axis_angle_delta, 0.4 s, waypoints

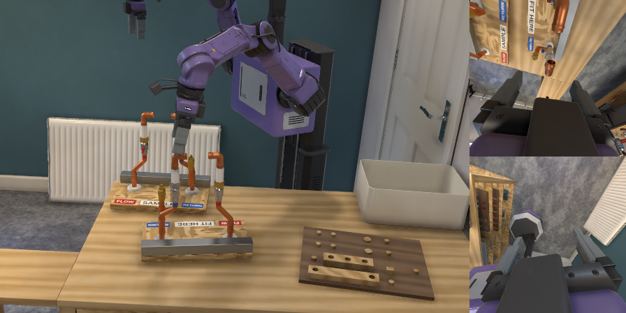R 421 -409 422, 0 0 -100, 0 -100 0, 94. L 594 434 324, 19 -8 -98, 36 93 0, 94. Base. Camera 1100 1671 878, -44 -80 -41, -89 46 4

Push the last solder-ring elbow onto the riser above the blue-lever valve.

right position: -0.1 0.0 0.0; rotation: 0.15 -0.98 -0.10 0.1
left position: -6.2 -4.5 6.6; rotation: -0.55 0.64 0.54 0.1; gripper: 9.4
base: 0.0 0.0 0.0
